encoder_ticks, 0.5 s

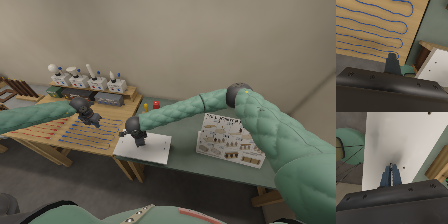R joints 74 8 -108 109 63 -79 -6, 515 195 160, 9 -1 -100, 92 39 8, 6. L joints 54 78 -80 114 -111 66 33, 606 506 183, 9 -1 -100, -11 -99 0, 0. Torso joints 905. Base. Camera 143 13 863, 67 4 -74, 7 -100 0
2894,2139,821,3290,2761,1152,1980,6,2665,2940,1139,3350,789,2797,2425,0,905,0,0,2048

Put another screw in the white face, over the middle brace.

2887,2139,816,3283,2755,1156,1978,0,2665,2940,1139,3350,789,2797,2424,0,905,0,0,2048
